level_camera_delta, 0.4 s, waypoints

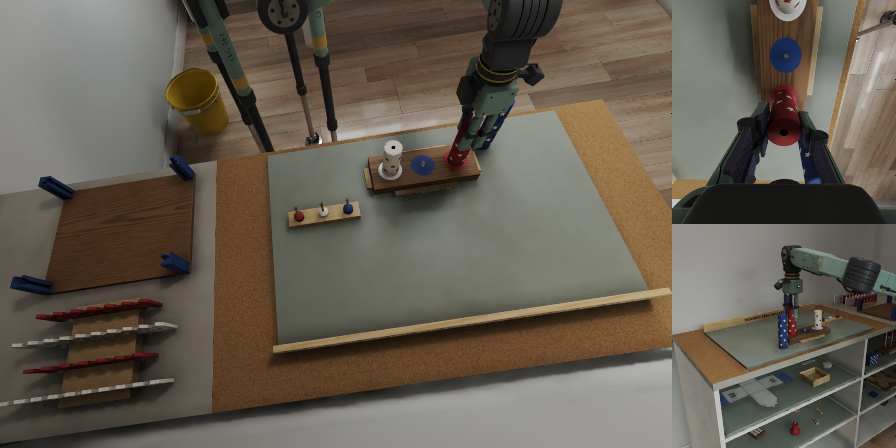R 224 544 427, 0 100 0, -15 0 99, 36. Base. Camera 682, -7 92 40, 100 8 0

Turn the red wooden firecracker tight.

R499500500500603500492 B500500500
